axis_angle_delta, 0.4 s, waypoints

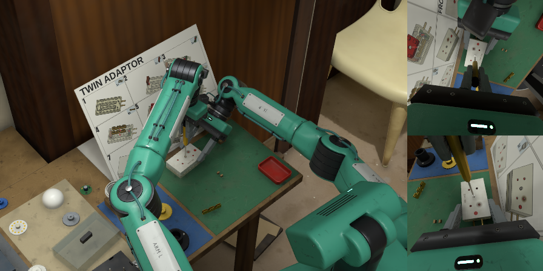R 761 -19 30, -28 73 -62, 93 36 0, 57. L 750 7 139, 1 0 -100, -91 -42 0, 13. Camera -382 518 1493, 60 -30 -74, -43 -90 2

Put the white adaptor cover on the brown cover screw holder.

right position: 0.0 0.0 0.0; rotation: 0.44 -0.88 0.16 0.3; gripper: 4.7
left position: 0.0 0.0 -0.1; rotation: 0.00 0.00 1.00 50.9; gripper: 0.0
